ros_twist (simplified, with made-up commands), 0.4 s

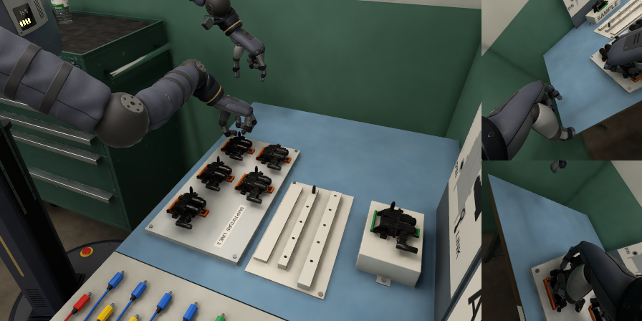R 534 107 23, 10 -15 -98, 97 23 6, 5, tips 17 32 105, 19 58 108, 7 45 63, -10 42 56, -22 41 51. L 566 297 122, 1 0 -100, -91 42 -1, 45, tips 15 -6 124, 15 -87 125, 6 -44 74, -10 -40 66, -22 -39 60. Base. Camera 533 -741 552, 0 81 -59, 100 -1 -2

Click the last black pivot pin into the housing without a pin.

right_twist: {linear: {x: 0.006, y: -0.008, z: 0.015}, angular: {x: 0.00, y: 0.00, z: 0.00}}
right_gripper: {position: 0.008}
right_thumb: {thumb_x: 0.000, thumb_y: 0.003, thumb_z: 0.002}
right_index: {index_x: -0.001, index_y: 0.005, index_z: 0.000}
right_middle: {middle_x: 0.000, middle_y: -0.003, middle_z: 0.020}
right_ring: {ring_x: 0.001, ring_y: -0.005, ring_z: 0.020}
right_little: {little_x: 0.000, little_y: -0.004, little_z: 0.011}
left_twist: {linear: {x: 0.000, y: 0.000, z: 0.000}, angular: {x: 0.00, y: 0.00, z: 0.00}}
left_gripper: {position: 0.045}
left_thumb: {thumb_x: 0.000, thumb_y: 0.000, thumb_z: 0.000}
left_index: {index_x: 0.000, index_y: 0.000, index_z: 0.000}
left_middle: {middle_x: 0.000, middle_y: 0.000, middle_z: 0.000}
left_ring: {ring_x: 0.000, ring_y: 0.000, ring_z: 0.000}
left_little: {little_x: 0.000, little_y: 0.000, little_z: 0.000}
cmd_vel: {linear: {x: 0.000, y: 0.000}, angular: {z: 0.000}}
